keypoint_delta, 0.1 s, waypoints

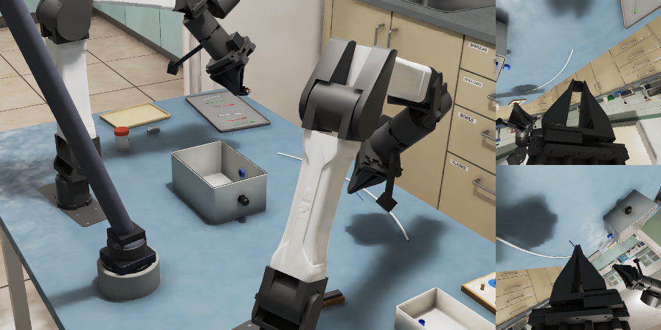R 198 601 1118, -47 73 49, -88 -43 -21, 1. L -19 534 1449, 61 78 9, 33 -36 87, 16. Camera 694, 1 45 90, 100 -1 0

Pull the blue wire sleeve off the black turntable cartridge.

R504501510498505491506511489 L465497522483510514497502518
